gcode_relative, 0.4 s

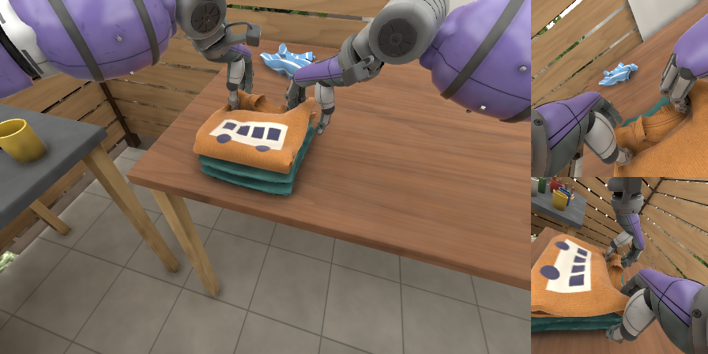R 611 -80 60, 4 3 -100, 75 66 5, 50, tips 15 14 125, 20 79 126, 4 79 125, -13 80 121. L 682 52 63, -2 0 -100, -97 26 2, 50, tips 15 -14 125, 21 -80 125, 4 -79 125, -13 -80 122. Base. Head 0 49. Camera 209 0 349, 66 0 -75, 0 -100 0

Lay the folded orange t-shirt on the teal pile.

T1 G91 G1 X-0.8 Y0.4 Z3.5 A0.0 B-0.1 C-0.2 S48.8
T1 M100 (index) 1.2 0.0 -1.0
T1 M100 (middle) 0.1 0.8 1.1
T2 G91 G1 X0.4 Y-0.1 Z3.3 A0.0 B0.0 C0.0 S47.2
T2 M100 (thumb) 0.4 1.0 0.3
